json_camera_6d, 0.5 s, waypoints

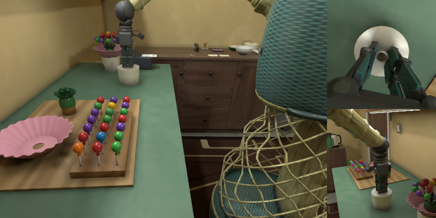R -176 -229 1025, -2 88 47, 1 47 -88, 24. Camera 380, 2 -89 -46
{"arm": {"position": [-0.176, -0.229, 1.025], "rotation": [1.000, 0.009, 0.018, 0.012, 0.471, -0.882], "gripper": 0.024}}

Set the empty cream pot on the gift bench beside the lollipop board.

{"arm": {"position": [-0.172, -0.249, 1.005], "rotation": [1.000, 0.011, 0.018, 0.011, 0.472, -0.882], "gripper": 0.000}}
